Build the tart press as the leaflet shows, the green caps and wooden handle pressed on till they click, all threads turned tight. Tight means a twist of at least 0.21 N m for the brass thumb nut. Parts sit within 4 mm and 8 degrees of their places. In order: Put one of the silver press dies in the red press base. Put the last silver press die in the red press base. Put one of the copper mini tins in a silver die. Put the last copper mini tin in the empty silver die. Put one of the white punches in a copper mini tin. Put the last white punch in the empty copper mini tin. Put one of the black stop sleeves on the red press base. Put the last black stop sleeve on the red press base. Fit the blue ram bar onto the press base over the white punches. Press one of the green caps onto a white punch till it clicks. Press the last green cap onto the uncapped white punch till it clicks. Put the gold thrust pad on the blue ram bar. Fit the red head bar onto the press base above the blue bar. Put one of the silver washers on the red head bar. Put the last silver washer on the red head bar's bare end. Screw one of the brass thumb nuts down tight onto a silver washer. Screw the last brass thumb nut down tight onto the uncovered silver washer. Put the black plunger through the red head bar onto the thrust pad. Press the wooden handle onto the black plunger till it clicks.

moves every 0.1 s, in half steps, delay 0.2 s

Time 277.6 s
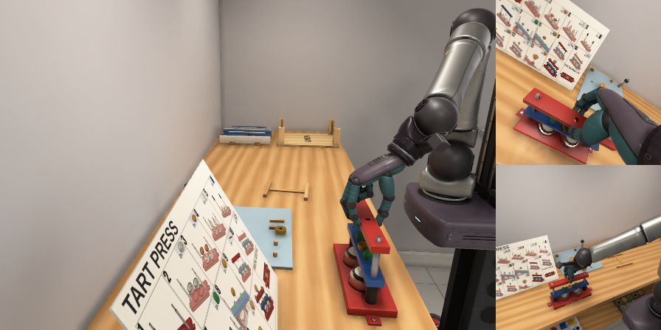C519 R563588422497599487401499510026t515525624i524566625m507566626r490543556l478542551e639497493

Rt501526491i498488496m499486494
Rt500515496i499493498m500492497
R501496502t500501500i500499500m500499500
R501494502t500498500i501502500m500502500
R501490502t500497500i500504500m500504500
R501484502t500494500i500508500m500508500r500499502l500499501
R501474502m500507500r500499504l500499503
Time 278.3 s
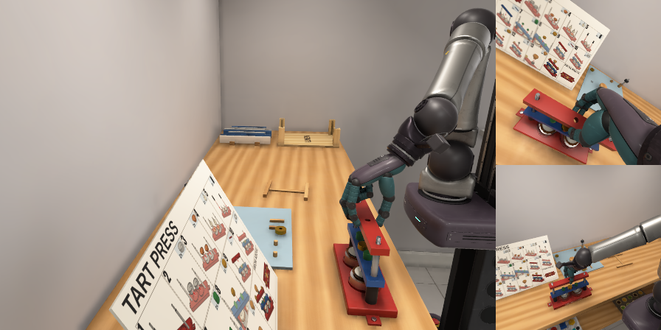C519 R563588422497599487401499510031t515522625i524568625m507568626r490543556l478542551e639497493

R501466502t500498500i500504500r500498507l501498506
R501460502m500501500r500499506
R501464502t501502500l500500502
Rr500500502l500500502
Rt500501500r500500502
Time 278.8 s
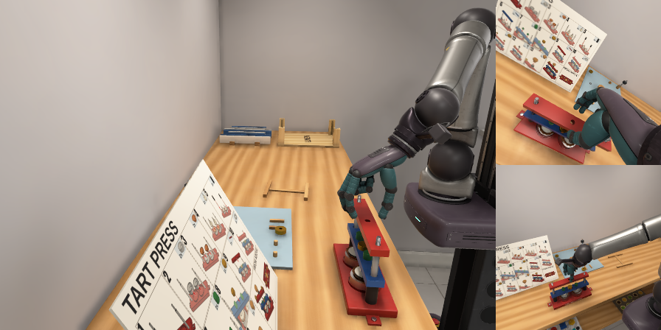C519 R563582422497599487400499510042t515518624i524575625m507575626r490541563l479539556e641497495

Rr500500502
Rr500500502l500500502
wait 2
Rt500497500i499504501m499496498
Rt500488501i497514502m499483488
Rt500478500i495523500m499472471
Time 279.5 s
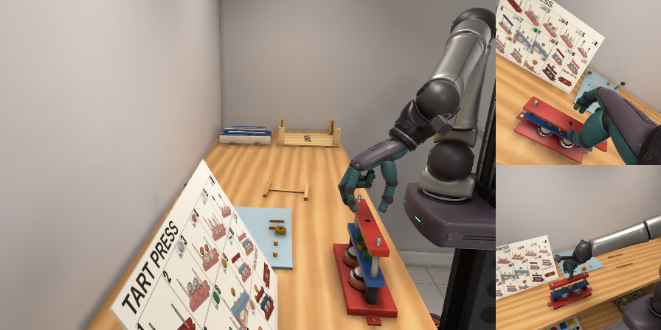C519 R563580422497599487400499510041t515519625i524575625m507575626r490541566l478539559e641497496

Rt500474498i494525497m500477461
Rt500480498i494517497m501487467
Rl501500500
Rm500498493
Rm500500495
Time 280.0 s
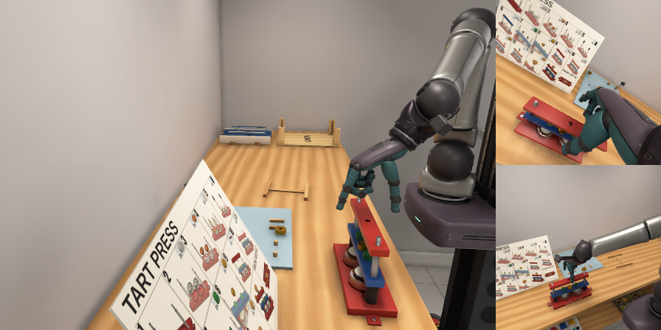C519 R563580422497599487400499510071t515489623i516605624m506544582r490541566l478539559e641497496

R502496504t500508501i500496501m500500496
R500478504t500516500i500488501
R494458511500498500500t500515498i500488501m500500499
R476450531501492502500t500512493i500491499
R454458556503488501500t501513485i500491489
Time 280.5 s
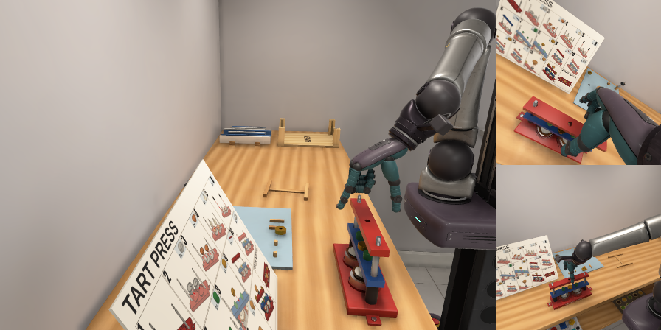C519 R563579422497599487400499510054t515500624i515595626m506543575r490541566l479539559e641496497

R432482577503482501500t501510486i500489484
R420508591504480500500t501511490i501490484
R415530599504478500500t501510496i501490492
R412540603504478500500i502490497
R412546603505478502500t501503499i501494499
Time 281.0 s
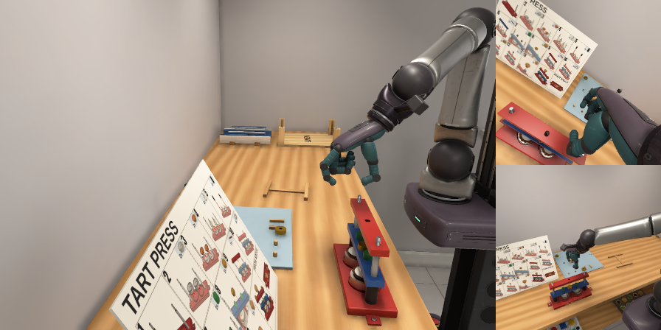C519 R553574433498599488400499501030t516517608i516579610m506543575r490541566l479539559e643496500

R410546603505476502500i501495500
R412546603505476502500t500499500
R410546603505476502500t500501500i500498500
R412546603503478503500t499500500i500498500
R410546603503478503500t500506498i501493497m500500498r500500498l500500499
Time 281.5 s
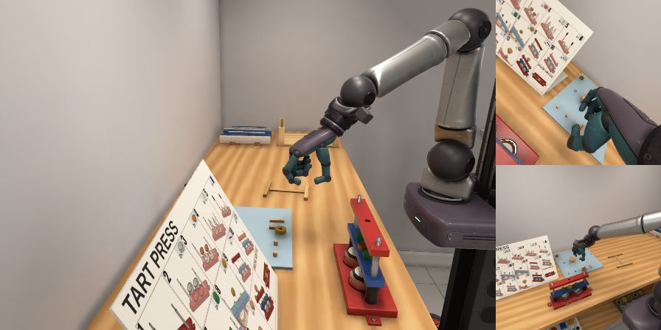C519 R535583453500600492401499485018t517523606i517568608m506543575r490541566l479539559e636497498

R413546605505476502500t500502499i500498499m500500499r499500500l500499500
R412544603505476502500t500501500i499502500m500500501
R414546602505476502500t500499501m500500501r500500501l500500501
R414546602503476503500
R414546602503476503500i500501501
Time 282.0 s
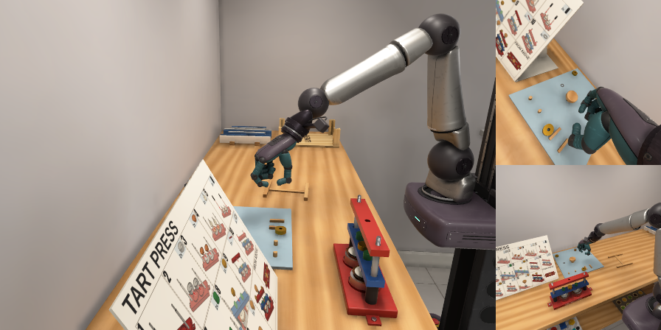C519 R515593476501600495405499467014t517526606i517566607m506543574r490540566l479539559e615502502

R416548601503478503500
R420556595505478502500
R427566586505480502500
R444574568503484501500
R459576549501490502500
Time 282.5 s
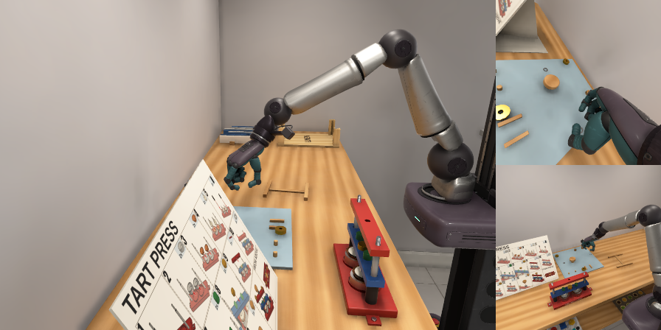C519 R497604496501600499412500452015t517526606i517568608m506543574r490540566l479539560e596513514

R478566531501494502500e455542523
R489554515e469530513
R498534505
R501518502
hold
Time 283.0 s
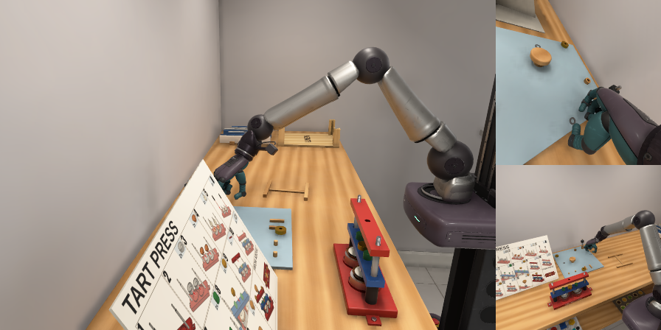C519 R490618504500600500415500447015t517526606i517568608m506543574r490540566l479539560e587521520

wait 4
R502498499
hold
hold
hold
R502500499
R502504499
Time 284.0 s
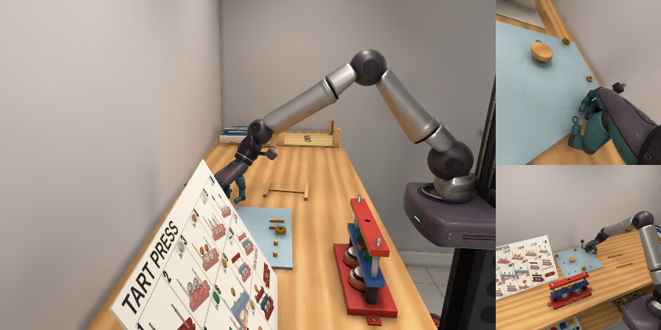C519 R490620504500600500415500447015t517526606i517568608m506543574r490540566l479539560e587521520

R502510499
R501512502
R501514502
R501514502
R503514501
R503512501
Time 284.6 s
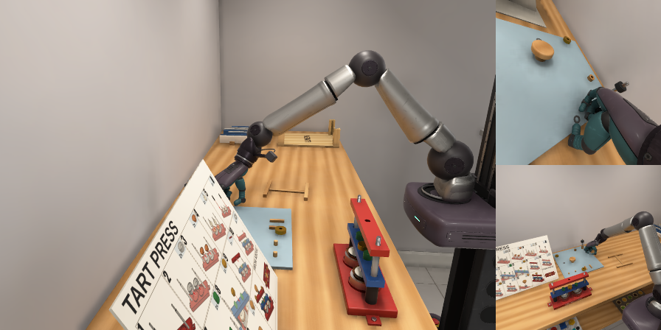C519 R490622504500600500415500447015t517526606i517568608m506543574r490540566l479539560e586522520

R503498501
hold
hold
hold
hold
